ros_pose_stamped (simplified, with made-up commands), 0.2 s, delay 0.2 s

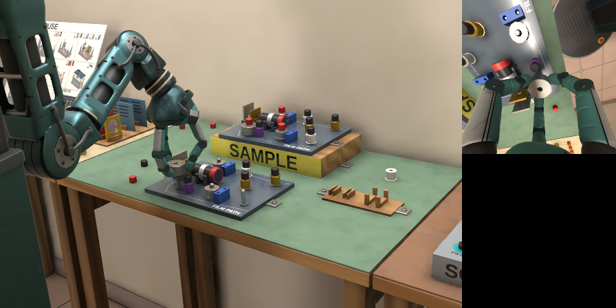R 370 -86 62, 0 0 -100, -40 92 0, 35, tips 0 -24 152, 23 13 152, -23 13 152. Base. Camera -588 -613 480, 86 37 -35, 37 -93 -6
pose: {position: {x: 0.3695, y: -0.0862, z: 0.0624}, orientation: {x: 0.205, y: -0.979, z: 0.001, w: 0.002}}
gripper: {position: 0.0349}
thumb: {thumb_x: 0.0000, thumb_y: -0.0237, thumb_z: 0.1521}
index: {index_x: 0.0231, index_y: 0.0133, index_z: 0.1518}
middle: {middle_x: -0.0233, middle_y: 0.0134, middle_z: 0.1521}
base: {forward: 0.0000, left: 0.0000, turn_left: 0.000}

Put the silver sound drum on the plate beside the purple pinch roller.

pose: {position: {x: 0.3705, y: -0.0886, z: 0.0592}, orientation: {x: 0.205, y: -0.979, z: 0.002, w: 0.003}}
gripper: {position: 0.0199}
thumb: {thumb_x: 0.0000, thumb_y: -0.0140, thumb_z: 0.1481}
index: {index_x: 0.0120, index_y: 0.0093, index_z: 0.1478}
middle: {middle_x: -0.0103, middle_y: 0.0094, middle_z: 0.1471}
base: {forward: 0.0002, left: 0.0000, turn_left: 0.000}
